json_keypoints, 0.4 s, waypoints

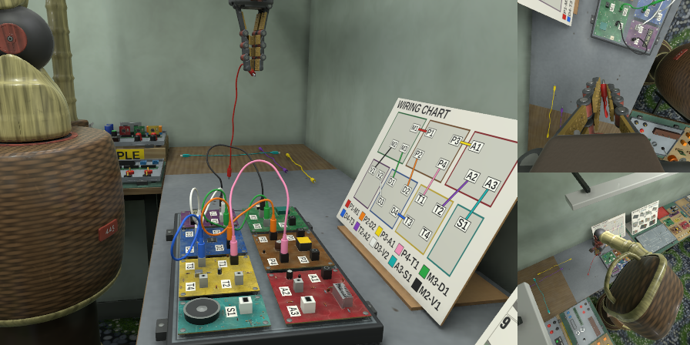R 432 259 1152, 2 -1 -100, -73 -69 -1, 10. Base. Camera 711 -701 1160, -25 93 -26, 96 26 1
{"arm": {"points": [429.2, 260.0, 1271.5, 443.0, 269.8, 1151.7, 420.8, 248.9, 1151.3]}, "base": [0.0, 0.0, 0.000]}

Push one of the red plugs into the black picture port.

{"arm": {"points": [429.3, 259.9, 1271.5, 441.8, 268.7, 1151.8, 422.0, 249.9, 1151.4]}}
